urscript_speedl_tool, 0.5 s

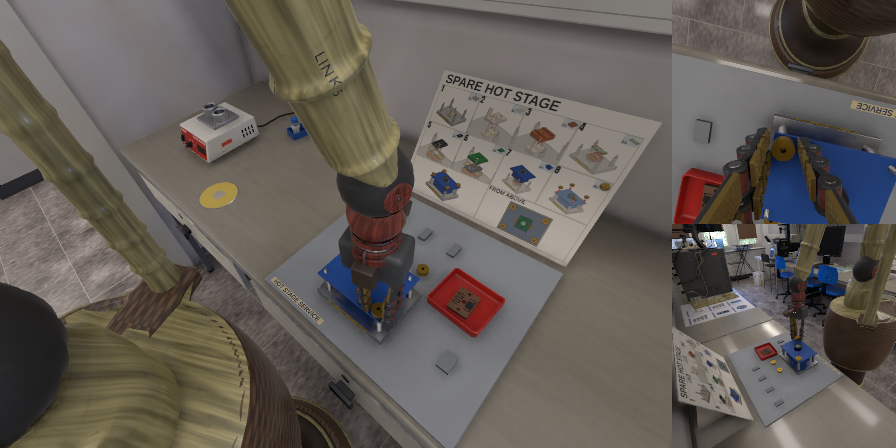R 18 506 276, 0 100 0, -87 0 49, 31. Base. Camera 615, -8 73 68, 99 10 0

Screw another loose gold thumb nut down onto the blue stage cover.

speedl(in_tool([-0.001, 0.000, -0.021, 0.00, 0.00, -0.19]), a=5)
rq_move(182)
set_base([0.000, 0.000, 0.000])
